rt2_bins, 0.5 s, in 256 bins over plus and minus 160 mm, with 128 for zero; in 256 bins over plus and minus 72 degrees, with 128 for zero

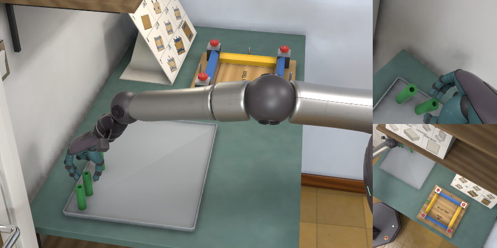R 826 28 868, 0 0 -100, 100 -2 0, 33, tips 15 23 124, 24 71 125, 6 70 125, -10 40 66, -22 39 59. Base. Camera 401 1027 1755, 14 -81 -57, -99 -17 0

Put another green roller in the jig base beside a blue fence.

0 128 128 128 128 128 128 226 128 137 128 128 120 128 128 120 128 128 128 128 128 128 128 128 128 128
